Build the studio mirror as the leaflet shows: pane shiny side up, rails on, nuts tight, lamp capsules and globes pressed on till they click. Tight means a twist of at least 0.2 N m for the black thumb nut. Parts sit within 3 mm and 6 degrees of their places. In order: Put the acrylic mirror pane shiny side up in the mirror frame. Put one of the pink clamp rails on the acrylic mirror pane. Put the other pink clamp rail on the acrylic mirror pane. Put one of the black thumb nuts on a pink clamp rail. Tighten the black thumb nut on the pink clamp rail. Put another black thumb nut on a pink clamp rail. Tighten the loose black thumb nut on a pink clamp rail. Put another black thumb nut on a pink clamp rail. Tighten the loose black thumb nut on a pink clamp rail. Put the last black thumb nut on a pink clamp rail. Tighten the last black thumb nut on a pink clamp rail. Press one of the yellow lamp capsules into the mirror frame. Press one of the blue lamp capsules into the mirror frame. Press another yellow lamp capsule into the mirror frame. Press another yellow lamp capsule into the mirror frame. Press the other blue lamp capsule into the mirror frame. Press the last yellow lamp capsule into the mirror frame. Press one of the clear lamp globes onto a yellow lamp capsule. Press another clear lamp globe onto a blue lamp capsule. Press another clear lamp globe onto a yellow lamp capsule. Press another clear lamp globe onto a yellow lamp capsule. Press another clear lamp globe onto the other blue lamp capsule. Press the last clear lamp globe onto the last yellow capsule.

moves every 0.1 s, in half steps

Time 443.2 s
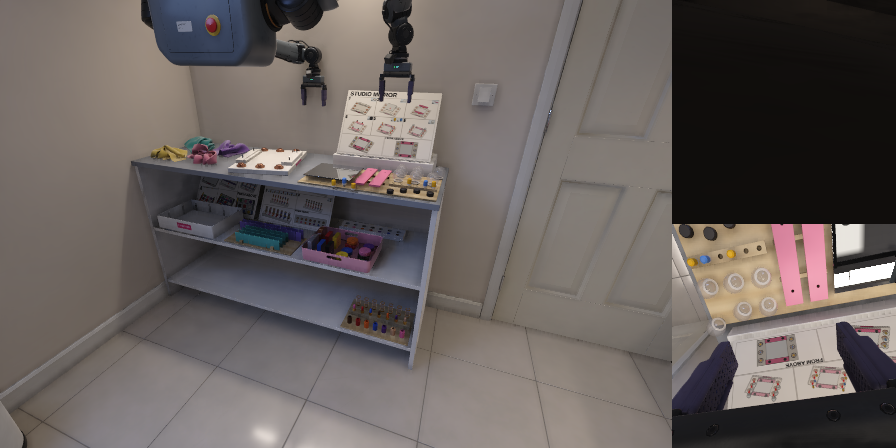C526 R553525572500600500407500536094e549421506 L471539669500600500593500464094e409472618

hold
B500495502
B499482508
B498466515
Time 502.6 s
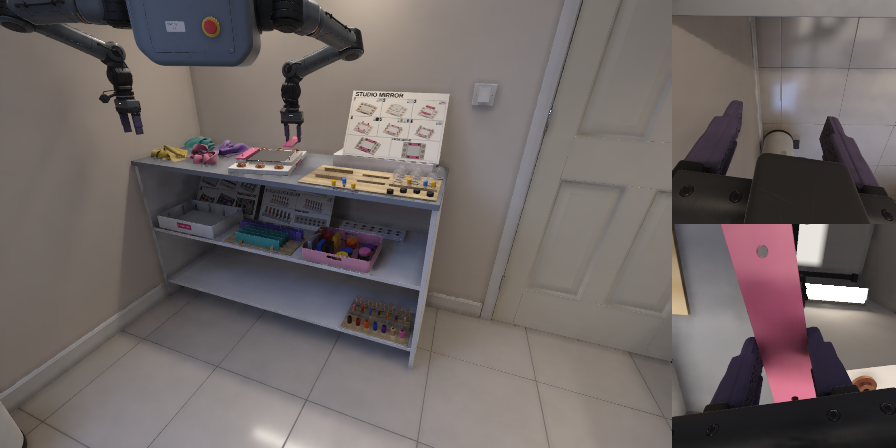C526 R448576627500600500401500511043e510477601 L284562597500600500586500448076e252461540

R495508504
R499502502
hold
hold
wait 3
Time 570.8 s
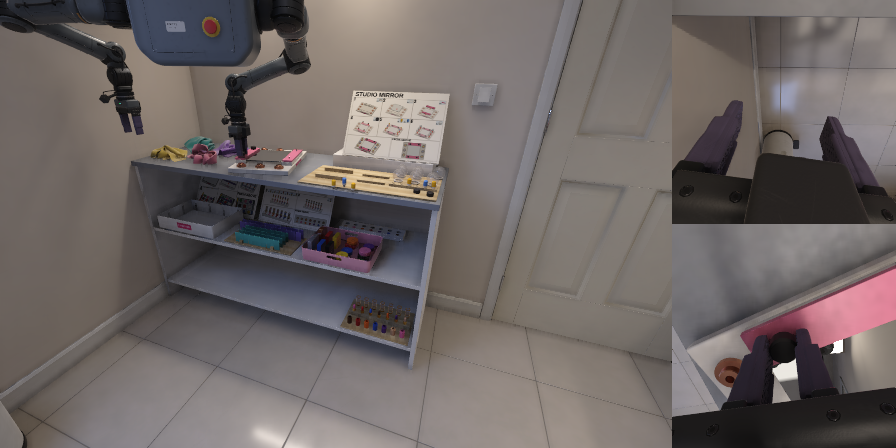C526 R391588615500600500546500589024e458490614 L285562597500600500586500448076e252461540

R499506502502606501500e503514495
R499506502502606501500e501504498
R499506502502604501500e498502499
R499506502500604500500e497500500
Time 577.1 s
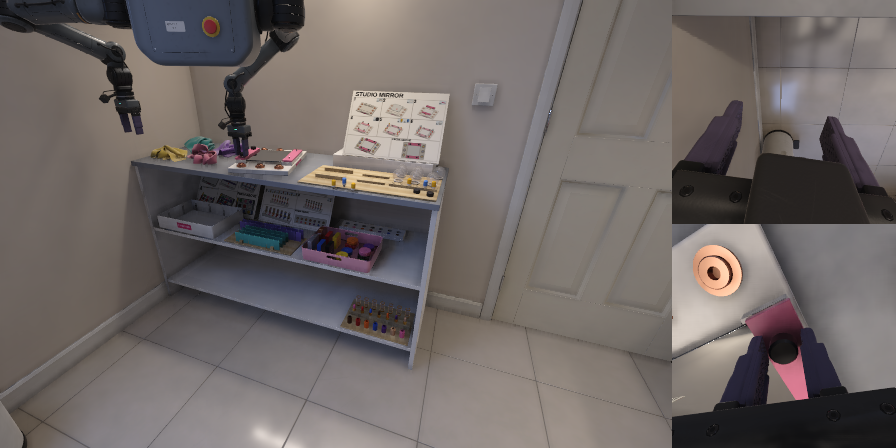C526 R391588615500600500408500540032e446469618 L284562597500600500586500448076e252461540

hold
hold
R500500500500508500500
R500500500500546500500
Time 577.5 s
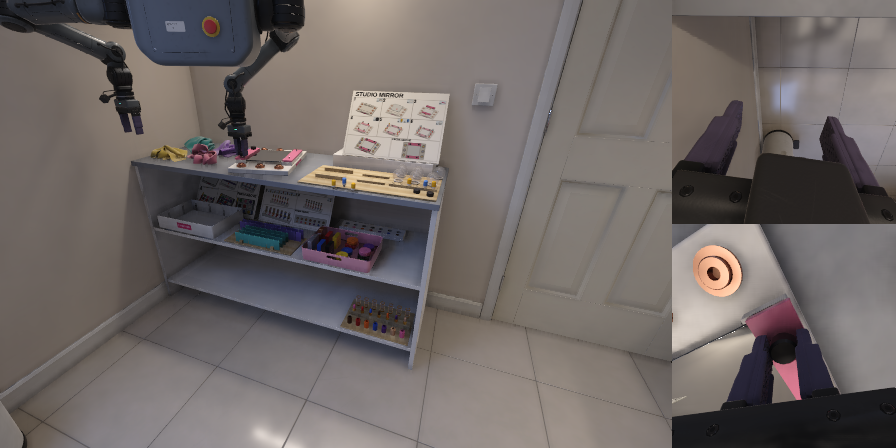C526 R391588615500600500409500542025e446469618 L284562597500600500586500448076e252461540

R500500500500586500500
R500500500500604500500
R500500500500608500500
R500500500500606500500
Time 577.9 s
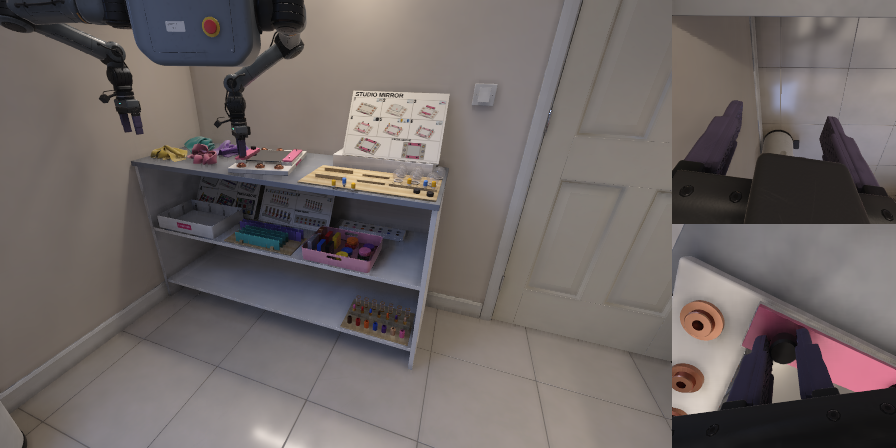C526 R391588615500600500460500592025e451477618 L284562597500600500586500448076e252461540

R500500500500608500500
R500500500500608500500
R500500500502606501500
R500500500502608501500
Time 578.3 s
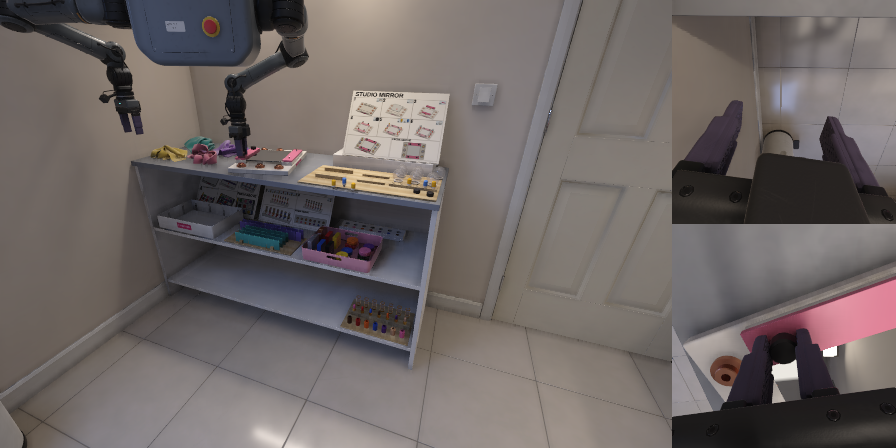C526 R391588615500600500540500592025e456485616 L284562597500600500586500448076e252461540

R500500500500608500500
R500500500500608500500
R500500500500608500500e507524490
R500500500500606500500e500508497
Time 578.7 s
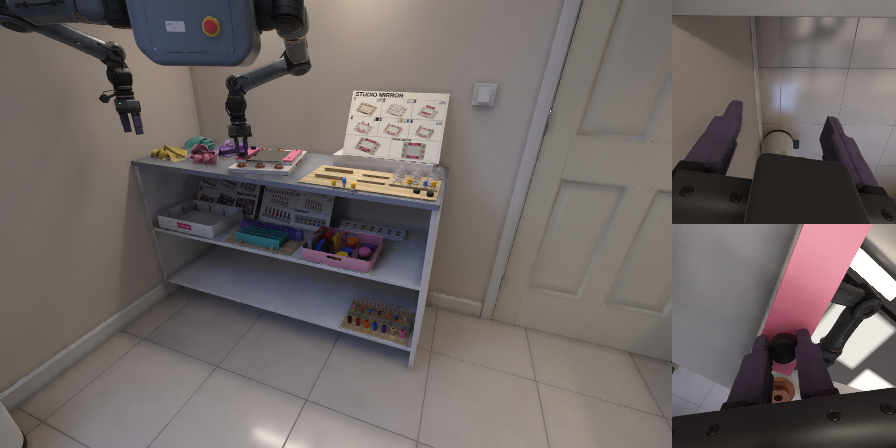C526 R391588615500600500594500533025e458491613 L284562597500600500586500448076e252461540

R500500500500608500500e501506498
R500500500500608500500e498504499
R500500500500608500500e497498500
R500500500500608500500e497500500
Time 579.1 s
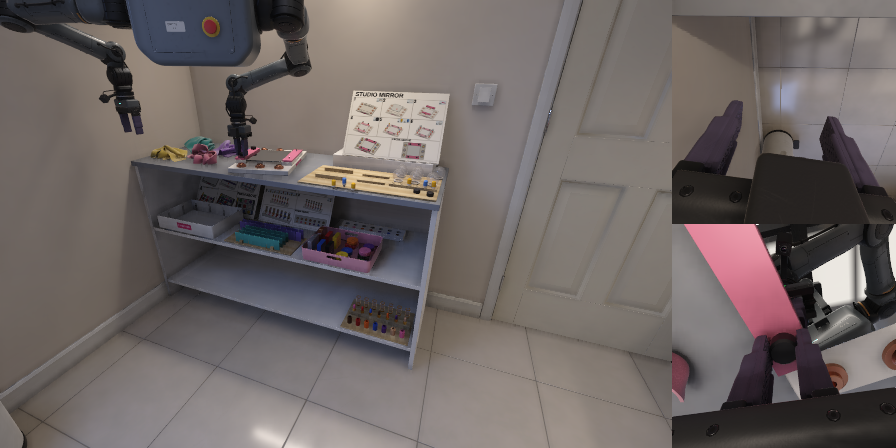C526 R391589615500600500588500453025e459492613 L284562597500600500586500448076e252461540

R500500500500606500500e496496502
R500500500500608500500e497498500
R500500500500608500500e497500500
R500500500500608500500e500508497
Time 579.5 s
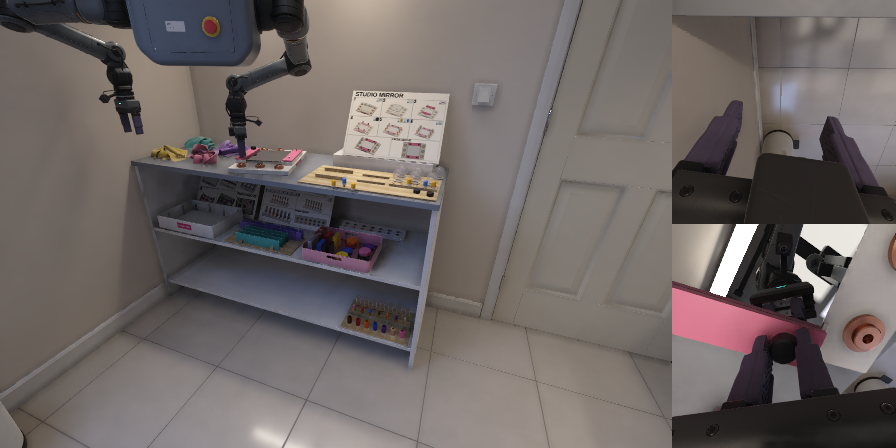C526 R391589615500600500526500403025e459492613 L284562597500600500586500448076e252461540

R500500500500608500500e498504499
R500500500500608500500e496496502
R500500500500608500500e497500500
R500500500500608500500e497498500
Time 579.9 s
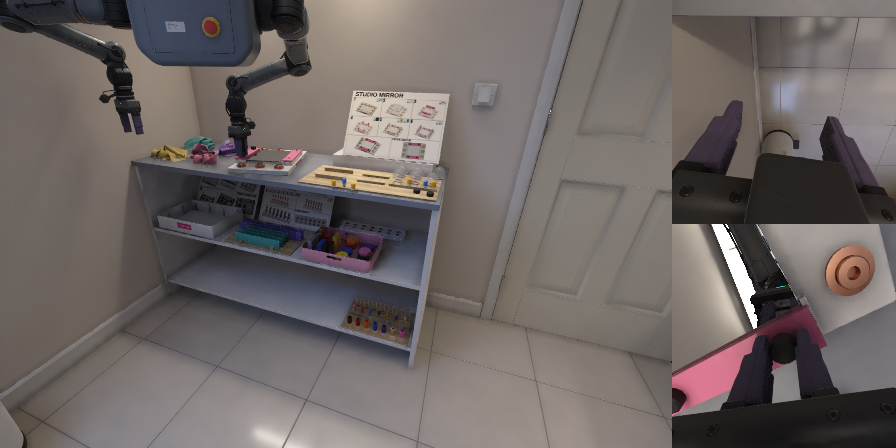C526 R391589615500600500447500415025e459492613 L284562597500600500586500448076e252461540

R500500500500608500500
R500500500500608500500e504520491
R500500500500600500500
R500500500500562500500
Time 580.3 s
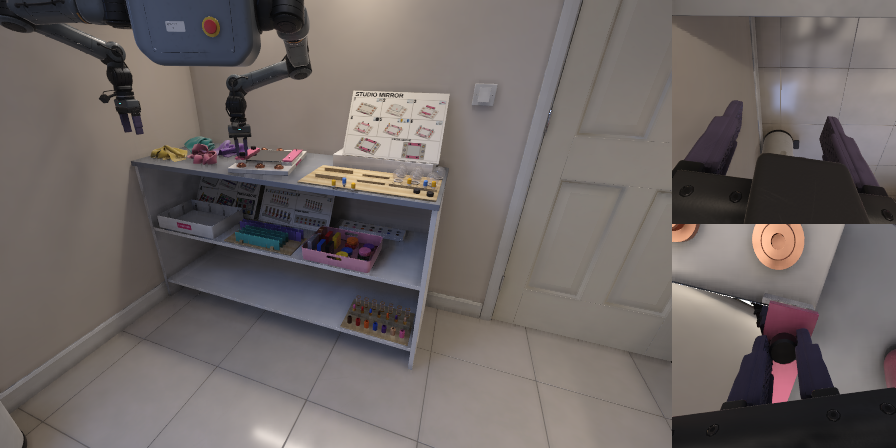C526 R391589615500600500402500479025e460495611 L284562597500600500586500448076e252461540

R500500500500522500500
hold
hold
R500500500500500500510
R500500500500500500508
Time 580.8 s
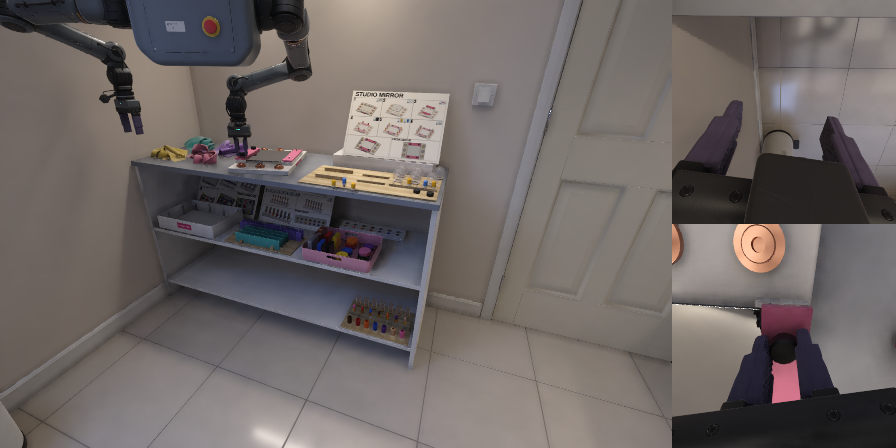C526 R391589615500600500401500489025e460496611 L284562597500600500586500448076e252461540

hold
hold
R500500500500492500500
R500500500500454500500
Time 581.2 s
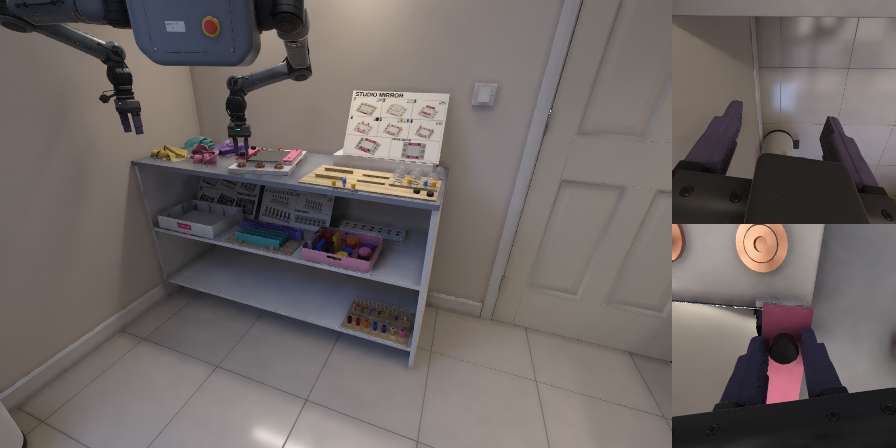C526 R391589615500600500401500486033e460496611 L284562597500600500586500448076e252461540

R500500500500414500500e491474513
R500500500500396500500
R500498500500392500500
R498498499500392500500e485466514
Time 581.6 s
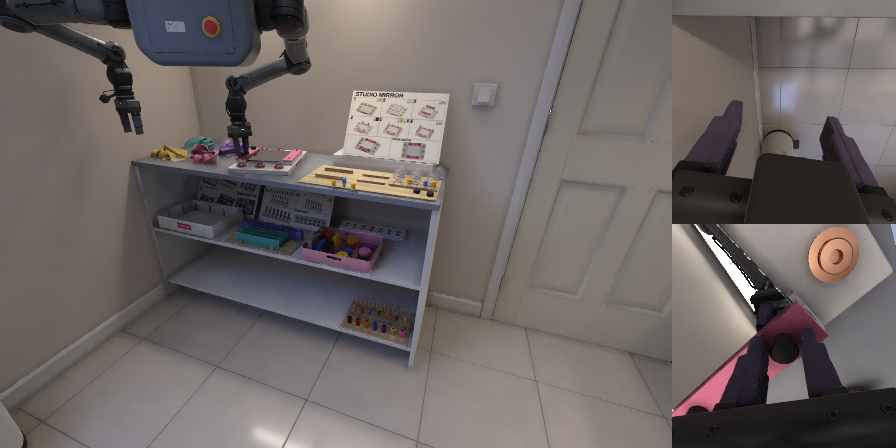C526 R391589615500600500435500424033e458490614 L284562597500600500586500448076e252461540

R498500499498392499500
R502500501498392499500
R502500501500392500500e483466510
R500500500500392500500
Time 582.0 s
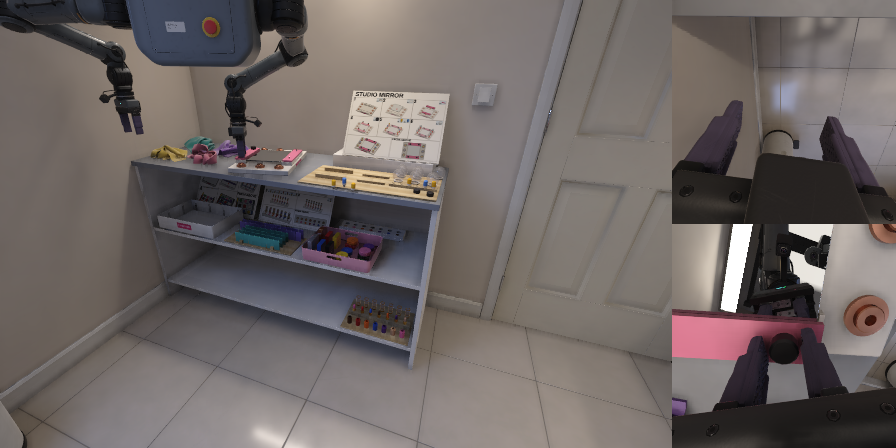C526 R391589615500600500512500401033e454483616 L285562597500600500586500448076e252461540

R500500500500394500500
R498500499500394500500e480460508
R500500500500392500500
R499498502500392500500
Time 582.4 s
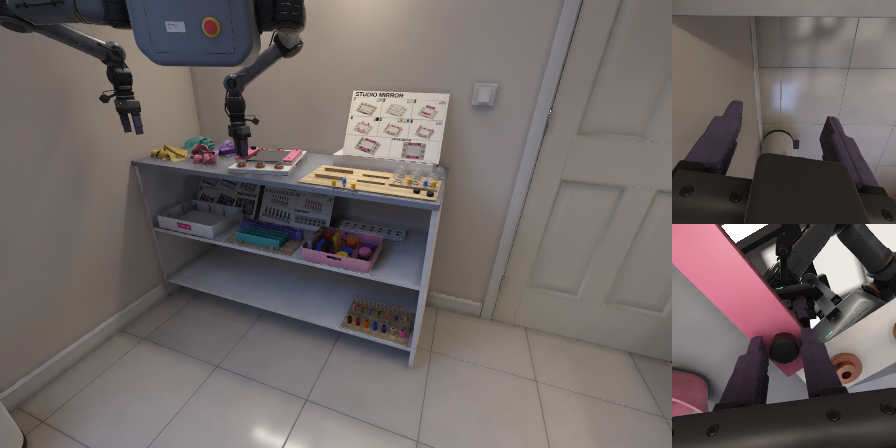C526 R391589615500600500587500450033e449475618 L284562597500600500586500448076e252461540

R502500501500394500500e489480502
R500500500500394500500e497494500
R501500498498392499500e500498500
R500500500498392499500e500498500
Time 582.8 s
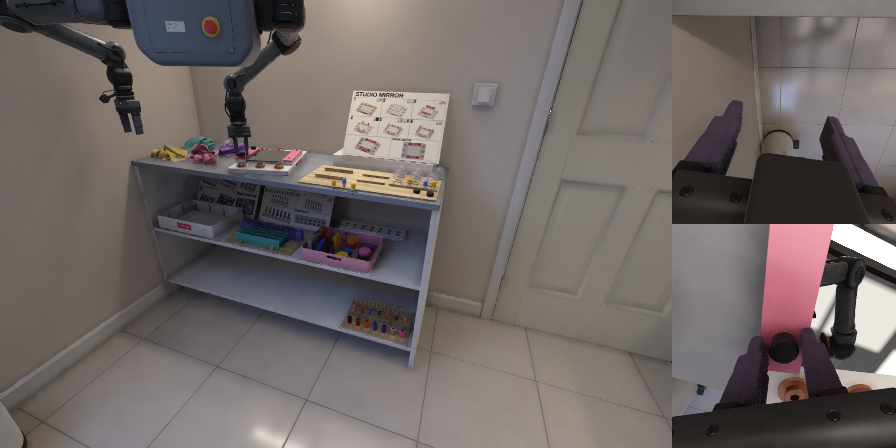C526 R391589615500600500598500519033e448472618 L284562597500600500586500448076e252461540

R499500502500392500500e503504500
R500500500499392502500e497498500
R501500498500392500500e497496500
R500500500500392500500e500500500
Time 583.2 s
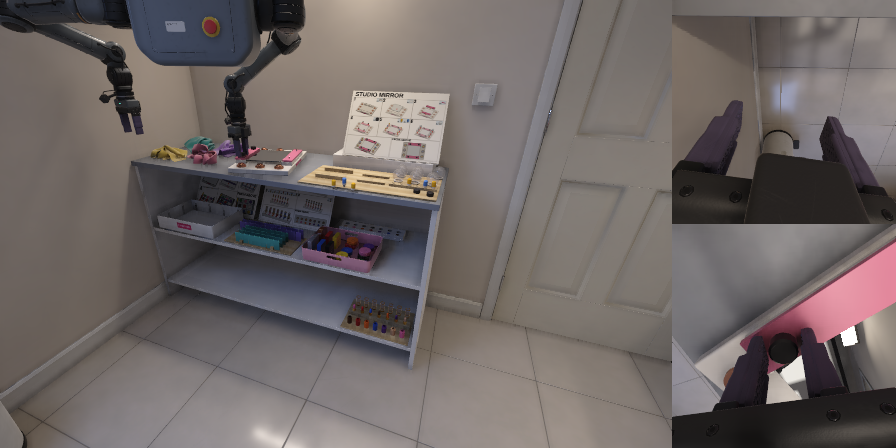C526 R391589615500600500544500590033e447472618 L284562597500600500586500448076e252461540

R500500500500394500500e507504500
R499498502500392500500e504498501
R500500500498392499500e500498500
R500500500498392499500e500496500
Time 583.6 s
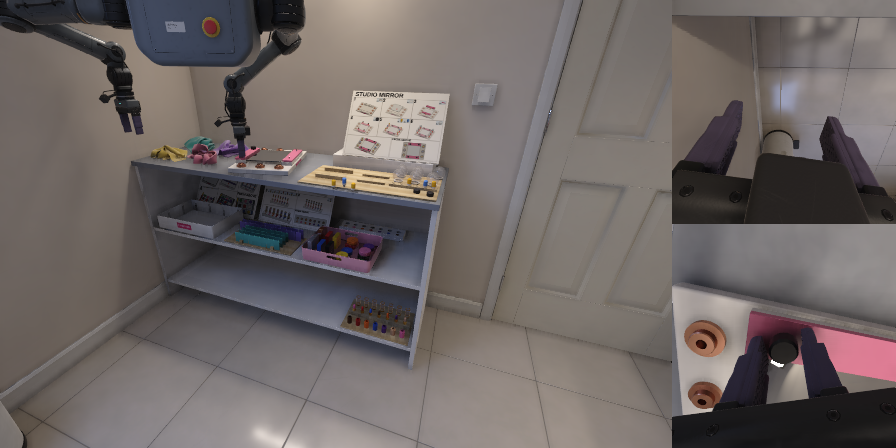C526 R391589615500600500464500593033e448472618 L284562597500600500586500448076e252461540

R500500500500392500500e500496500
R500500500500392500500e500498500
R500500500500400500500
R500500500500438500500
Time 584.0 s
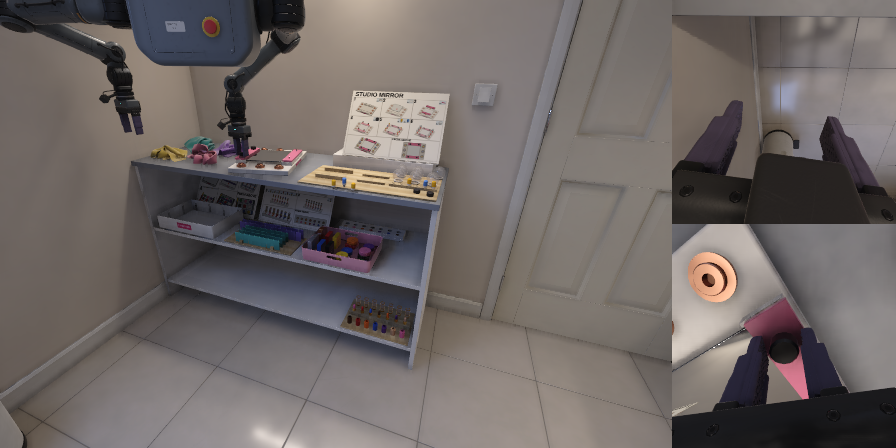C526 R391589616500600501410500543033e447470618 L284562597500600500586500448076e252461540

hold
hold
R500500500498500499467
hold
